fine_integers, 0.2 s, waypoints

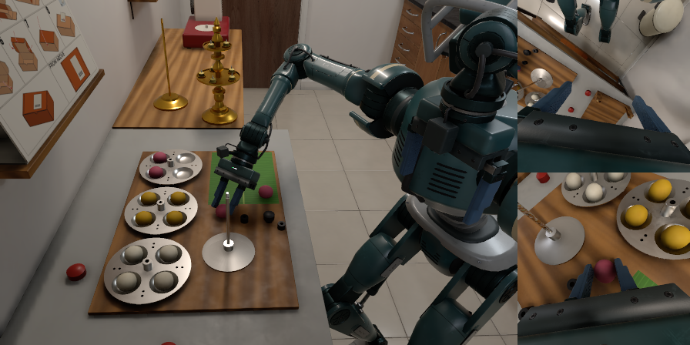R 454 -306 38, 58 34 -74, 50 -87 0, 39. L 309 170 391, 0 0 -100, 0 100 0, 110. Base. Camera 740 453 729, -37 -72 -58, -90 44 3
45408,-30614,3781,-26743,-7104,-10349,3901,30853,17011,39104,0,-31407,-1,11000,0,0,0

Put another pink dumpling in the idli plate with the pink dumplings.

45398,-30610,3798,-26746,-7112,-10343,3415,30853,17011,39103,1,-31407,-2,11000,-14,-2,-1
